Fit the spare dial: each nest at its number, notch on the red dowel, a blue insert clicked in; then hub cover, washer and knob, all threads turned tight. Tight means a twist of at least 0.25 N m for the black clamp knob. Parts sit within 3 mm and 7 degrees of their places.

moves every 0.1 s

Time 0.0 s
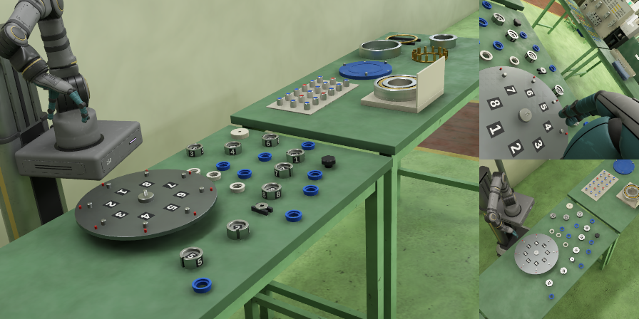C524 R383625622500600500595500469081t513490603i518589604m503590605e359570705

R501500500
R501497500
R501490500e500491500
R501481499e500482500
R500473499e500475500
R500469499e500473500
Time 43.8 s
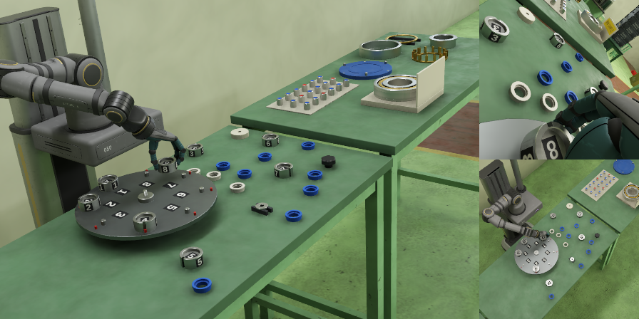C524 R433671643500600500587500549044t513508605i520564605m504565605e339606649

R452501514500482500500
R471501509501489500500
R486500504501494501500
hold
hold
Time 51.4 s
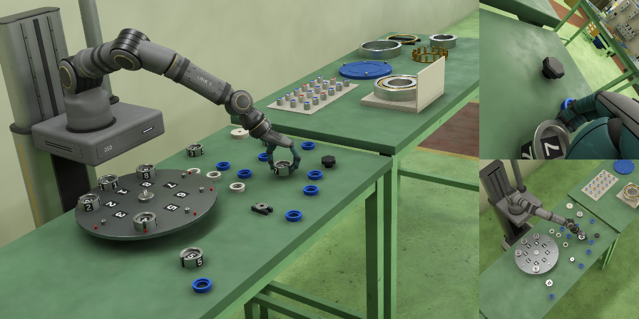C524 R513686656500600500597500476044t513510605i520567606m504566605e420597661

R489464505500490500500
R478462510500480500500
R468464515500471500500
R460472518500464500500e449507462
R457478519500460500500
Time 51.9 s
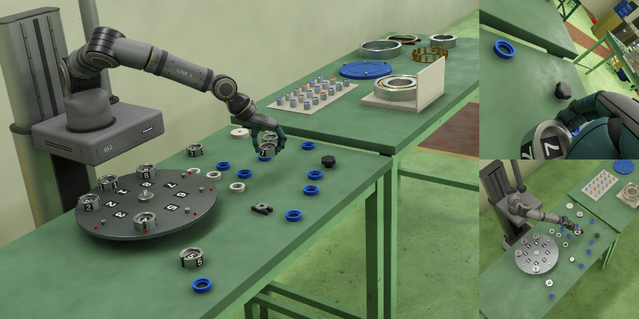C524 R502673661499600500600501509044t513510605i520567606m504566605e407592653

R456484520501458500500
R456488520501458499500
R455491521501458499500
R455494521501457499500
R454496521501457500500e475531487
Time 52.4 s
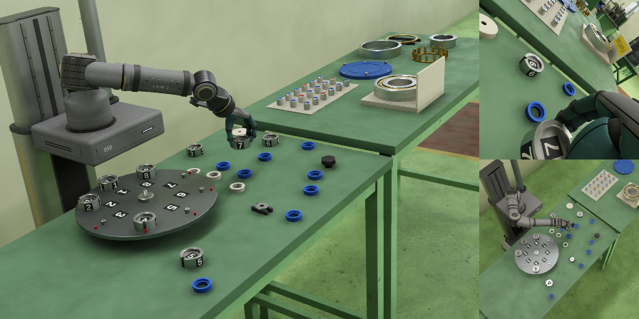C524 R484669669500600500578500563044t513510605i520567606m504566605e390603641

R454498522501457500500
R454499522501457500500
R455499522501457500500
R455499521501457500500
R456499521501459501500e496512498
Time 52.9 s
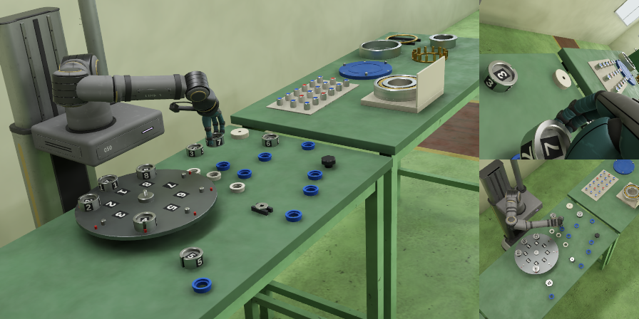C524 R465669677501600500529500596044t513510605i520567606m504566605e384612638

R462499518500465501500
R470499514500473501500
R482499508500483500500
R491499504
hold
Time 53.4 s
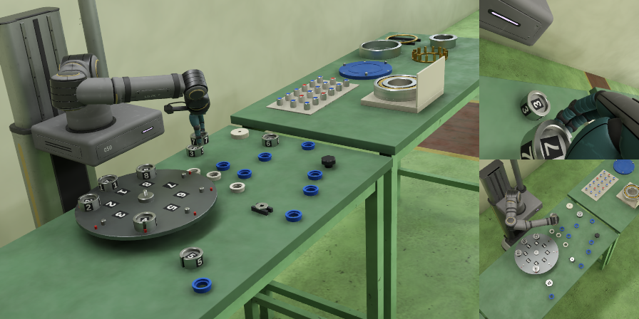C524 R456669681501600500499500600044t513510605i520567606m504566605e383614637

hold
hold
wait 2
Rt501534490i498482496m501483495
R500499501
hold
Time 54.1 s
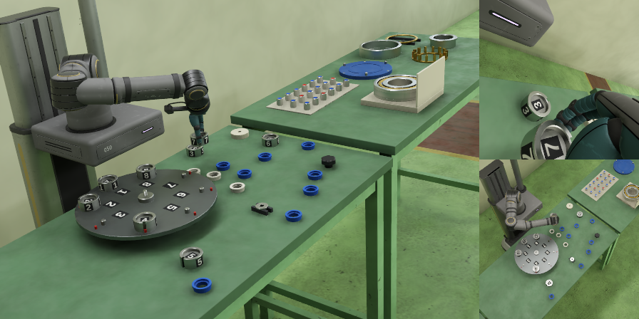C524 R455669681500600500499500600044t511510605i520566605m506566605e383614637

hold
hold
Rt504534491 B500499500
B504493500
B510481499
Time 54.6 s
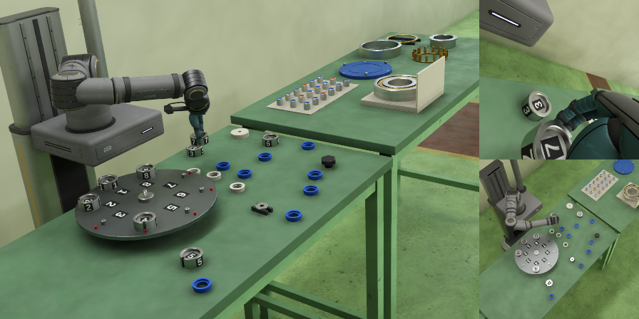C524 R455669680500600500499500600044t510510604i520566605m506566605e383614636

B516467499
Rt505534491m499483495 B521456499
B525449500
B527447500
B526449499
